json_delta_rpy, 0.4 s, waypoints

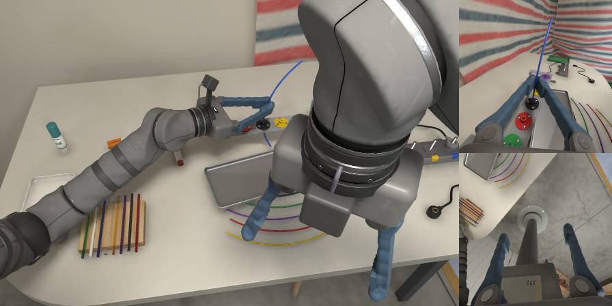R 327 -94 1165, 0 0 -100, 5 -100 0, 124. L 721 143 973, 85 -51 -16, -53 -84 -12, 1. Camera 141 -109 1510, 57 35 -74, 51 -86 -2

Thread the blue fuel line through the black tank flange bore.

{"right": {"position": {"x": -0.1, "y": 0.0, "z": 0.0}}, "left": {"position": {"x": 0.0, "y": 3.2, "z": 8.2}, "rotation": {"roll": 0.7, "pitch": 2.2, "yaw": -18.3}, "grip": 0.00}}
